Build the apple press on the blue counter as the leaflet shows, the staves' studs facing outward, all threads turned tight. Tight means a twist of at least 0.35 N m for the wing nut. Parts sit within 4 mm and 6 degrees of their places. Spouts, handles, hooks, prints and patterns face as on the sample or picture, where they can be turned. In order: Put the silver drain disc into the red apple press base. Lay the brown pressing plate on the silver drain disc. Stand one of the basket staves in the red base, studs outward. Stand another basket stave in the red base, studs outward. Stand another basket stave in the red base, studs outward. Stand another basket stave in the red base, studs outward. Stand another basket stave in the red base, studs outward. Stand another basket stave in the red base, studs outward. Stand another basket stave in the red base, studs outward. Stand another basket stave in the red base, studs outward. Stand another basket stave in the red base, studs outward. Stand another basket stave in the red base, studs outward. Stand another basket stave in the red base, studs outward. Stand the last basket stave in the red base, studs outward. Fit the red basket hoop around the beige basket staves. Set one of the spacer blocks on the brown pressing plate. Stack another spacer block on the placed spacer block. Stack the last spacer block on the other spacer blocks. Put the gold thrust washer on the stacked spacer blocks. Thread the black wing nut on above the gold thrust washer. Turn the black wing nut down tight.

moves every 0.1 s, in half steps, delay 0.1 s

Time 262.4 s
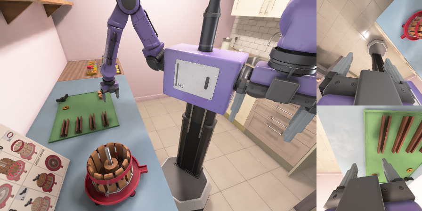C534 R424622452486597522415500447073e467493433 L556553309500600500419500559094e636521322

R426520622509528504500
R421520620509530504500
R418520620509530504500
R415520617509530504500
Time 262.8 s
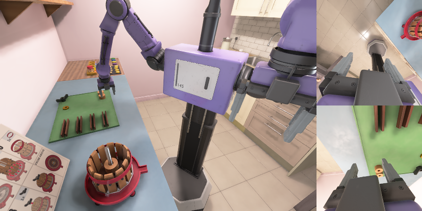C534 R412625472489595528407500462073e455499440 L557553309500600500419500559094e636521322

R413520614509530504500e435558544
R411522610508530502500e436564545
R410526608508528502500e438572544
R421534595508526502500
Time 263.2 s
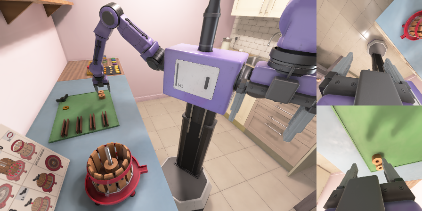C534 R398629490493594534402501479073e445509448 L557553309500600500419500559094e636521322

R440542573506522503500
R462538547505516502500
R481524522504508503500
hold
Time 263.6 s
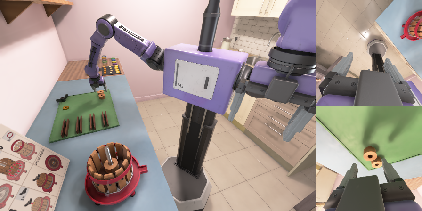C534 R390635500497593537401501489073e438519453 L556553309500600500419500559094e636521322

hold
hold
hold
R498522501
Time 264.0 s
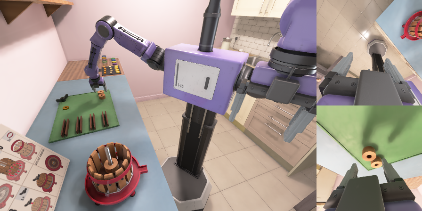C534 R390636500496593537401500489073e438520452 L557553309500600500419500559094e636521322

R497544499
R497562499
R497566499
R498554501
